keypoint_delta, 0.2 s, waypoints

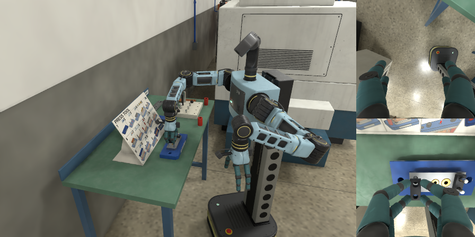R -60 790 1213, 0 100 0, 25 0 97, 17, tips 19 -17 130, 19 16 130, -19 16 130, -19 -17 130. L 211 657 746, 0 100 0, -17 0 99, 112, tips 19 66 131, 19 -66 131, -19 -66 131, -19 66 131. Base. Camera 1738, -1 47 88, 100 3 0

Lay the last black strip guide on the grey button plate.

R500508501504499513497499484t500509497i500486495m500486494r500516494 L500500500 B500500500
